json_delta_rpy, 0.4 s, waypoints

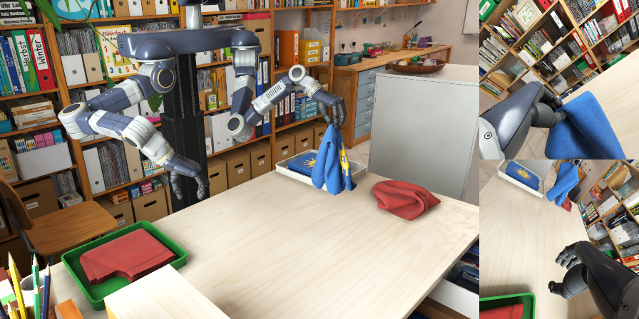R 430 -339 222, 0 0 -100, 48 88 0, 41, tips 15 19 125, 21 75 126, 4 74 125, -13 75 122, -28 77 109. L 549 208 317, 34 -1 -94, -94 2 -34, 0, tips 16 -40 125, 21 -53 126, 2 -48 126, -12 -47 122, -28 -49 109. Base. Camera 1251 -853 717, -70 61 -38, 67 74 -5

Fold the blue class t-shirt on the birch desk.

{"right": {"position": {"x": 0.0, "y": 0.1, "z": 0.0}, "thumb": {"thumb_x": 0.5, "thumb_y": -0.5, "thumb_z": -0.9}, "index": {"index_x": 0.0, "index_y": -0.1, "index_z": 0.0}, "middle": {"middle_x": -0.5, "middle_y": 0.4, "middle_z": -0.4}, "ring": {"ring_x": 0.1, "ring_y": -0.3, "ring_z": -0.2}, "little": {"little_x": 0.1, "little_y": 0.1, "little_z": 0.0}}, "left": {"position": {"x": 0.1, "y": 1.3, "z": 0.1}, "rotation": {"roll": 0.0, "pitch": -0.2, "yaw": 0.1}, "thumb": {"thumb_x": 3.3, "thumb_y": -34.6, "thumb_z": -18.1}, "index": {"index_x": -1.7, "index_y": 20.5, "index_z": -9.5}, "middle": {"middle_x": 3.0, "middle_y": 10.5, "middle_z": -6.3}, "little": {"little_x": 0.2, "little_y": -0.8, "little_z": 0.0}}, "base": {"forward": 0.0, "left": 0.1, "turn_left": 0.0}}
